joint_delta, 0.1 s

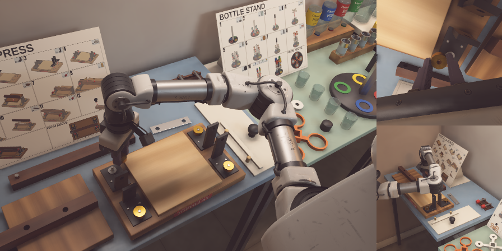R joints 32 94 -82 108 -84 97 -140, 681 180 890, 0 -1 -100, -60 80 0, 27. Torso joints 557. Base. Camera 145 398 1666, 53 -41 -74, -50 -86 12

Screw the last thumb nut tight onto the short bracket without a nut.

R470494492488488491445490 B500500500
